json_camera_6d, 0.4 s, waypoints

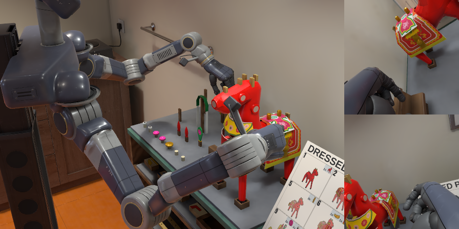R 203 54 1003, -14 9 99, 95 -26 15, 20, tips 17 23 106, 17 72 107, 6 44 74, -10 40 66, -21 39 60. L 193 -69 1531, 21 87 45, -77 -13 62, 11, tips 15 -28 124, 15 -65 125, 6 -44 75, -10 -40 66, -21 -39 60. Base. Camera 832, -4 -90 -44
{"right": {"position": [0.203, 0.054, 1.003], "rotation": [-0.270, -0.962, 0.050, 0.953, -0.260, 0.155], "gripper": 0.020, "thumb": [0.017, 0.023, 0.106], "index": [0.017, 0.072, 0.107], "middle": [0.006, 0.044, 0.074], "ring": [-0.010, 0.040, 0.066], "little": [-0.021, 0.039, 0.060]}, "left": {"position": [0.193, -0.069, 1.531], "rotation": [-0.602, 0.476, -0.641, -0.770, -0.131, 0.625], "gripper": 0.011, "thumb": [0.015, -0.028, 0.124], "index": [0.015, -0.065, 0.125], "middle": [0.006, -0.044, 0.075], "ring": [-0.010, -0.040, 0.066], "little": [-0.021, -0.039, 0.060]}, "base": [0.000, 0.000, 0.000]}

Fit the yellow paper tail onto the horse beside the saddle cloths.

{"right": {"position": [0.203, 0.054, 1.003], "rotation": [-0.270, -0.961, 0.051, 0.953, -0.260, 0.154], "gripper": 0.020, "thumb": [0.017, 0.023, 0.106], "index": [0.017, 0.072, 0.108], "middle": [0.006, 0.044, 0.073], "ring": [-0.010, 0.040, 0.066], "little": [-0.021, 0.039, 0.060]}, "left": {"position": [0.195, -0.080, 1.599], "rotation": [-0.658, 0.708, -0.258, -0.590, -0.271, 0.761], "gripper": 0.011, "thumb": [0.015, -0.028, 0.124], "index": [0.015, -0.065, 0.125], "middle": [0.006, -0.043, 0.075], "ring": [-0.010, -0.041, 0.066], "little": [-0.021, -0.039, 0.060]}, "base": [0.000, 0.000, 0.000]}
